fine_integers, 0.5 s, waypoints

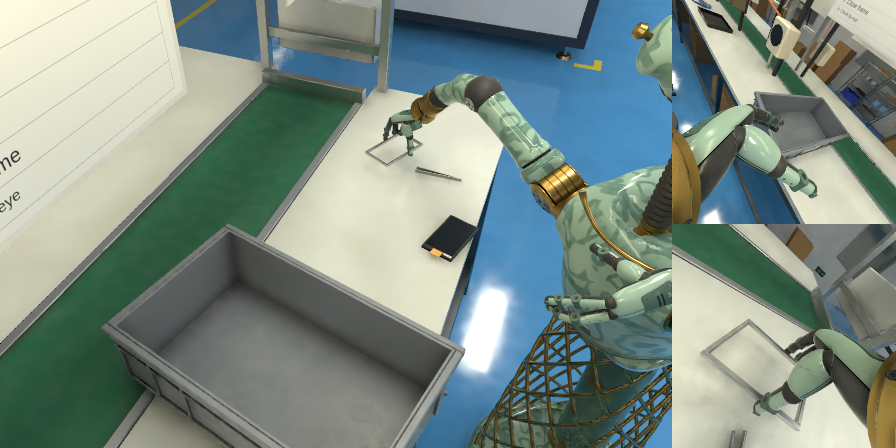R 157 -649 53, 7 2 -100, 33 -94 0, 53, tips 13 -5 104, 13 83 105, 5 38 53. L 301 78 357, 22 -91 -36, -88 -35 33, 81, tips 13 10 103, 18 -89 104, 3 -89 105. Camera 779 413 908, -29 -67 -68, -92 39 0
15681,-64867,5348,-30886,-5226,-1060,5277,1272,-527,10443,1252,8253,10535,517,3768,5299,30051,7818,35685,18262,-9639,9409,8060,1268,1026,10333,1784,-8897,10429,343,-8946,10527

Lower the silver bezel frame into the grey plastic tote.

25011,-50100,13256,-29301,-10688,-1057,3774,1262,795,10637,1285,7039,10698,518,3776,5295,30080,7936,35659,18269,-9641,9400,8060,1267,1026,10333,1784,-8897,10429,343,-8945,10527
